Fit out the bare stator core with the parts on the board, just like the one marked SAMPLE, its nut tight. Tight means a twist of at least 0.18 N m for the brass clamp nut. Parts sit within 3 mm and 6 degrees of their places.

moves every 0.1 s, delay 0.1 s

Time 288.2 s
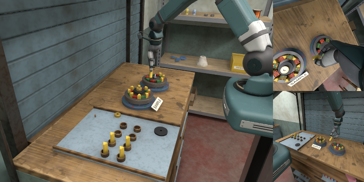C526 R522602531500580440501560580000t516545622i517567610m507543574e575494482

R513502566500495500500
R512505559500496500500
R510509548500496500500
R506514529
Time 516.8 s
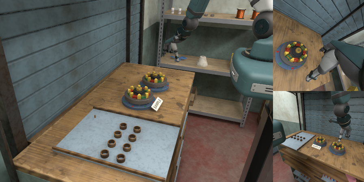C526 R549591549506600505442500581071t515488623i515604624m506543574e586461489

hold
hold
hold
hold
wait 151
done
